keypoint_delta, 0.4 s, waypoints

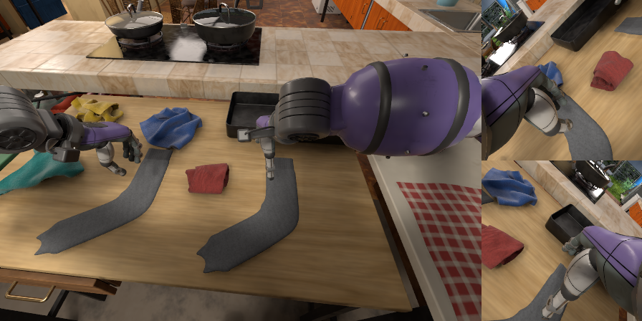R 57 367 339, 0 100 -1, -13 1 99, 96, tips 15 -12 123, 21 105 125, 4 107 125, -13 107 122. L -259 372 316, 0 100 -1, -39 -1 -92, 26, tips 15 -26 124, 21 -67 125, 4 -67 125, -13 -68 122. Base. Head 0 49. Camera 1304, 0 75 66, 100 0 0

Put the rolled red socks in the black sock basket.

R345547519495500500507499502t500501500i500501500m500500500r500500500 L500500500498500496502500504t500501500i500501500m500500500r500500499 E500500
